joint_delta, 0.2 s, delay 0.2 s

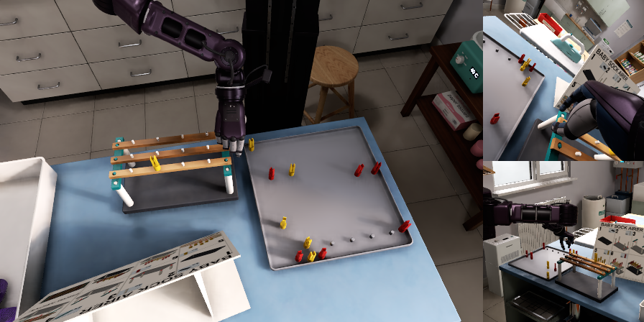R joints 89 39 -113 115 35 -64 91, 505 -83 176, 5 0 -100, 99 9 4, 12, tips 12 22 104, 13 57 106, 5 37 62, -8 34 55, -18 32 49. Torso joints 815. Base. Camera 940 -15 809, -53 -8 -84, -10 99 -3

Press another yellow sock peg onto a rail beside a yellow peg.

R438318489447464403637499t500499500i500501500m500501500r500501500l500501501 B500500500
